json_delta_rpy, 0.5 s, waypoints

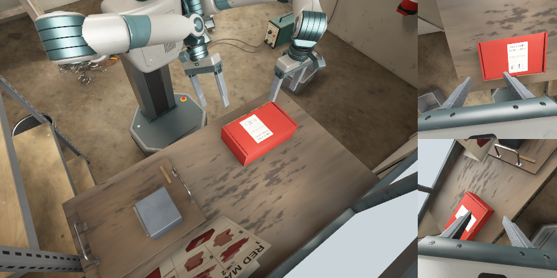R 546 -44 180, 54 -6 -84, -80 -36 -48, 90. L 673 182 186, 0 0 -100, -12 -99 0, 90. Base. Camera 940 -400 811, -39 33 -86, 64 77 0

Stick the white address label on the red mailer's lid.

{"right": {"position": {"x": -2.4, "y": -14.0, "z": 13.7}, "rotation": {"roll": -1.5, "pitch": 2.9, "yaw": 2.5}}, "left": {"position": {"x": 9.7, "y": 64.3, "z": 17.6}, "rotation": {"roll": 0.4, "pitch": 0.2, "yaw": 0.0}}}
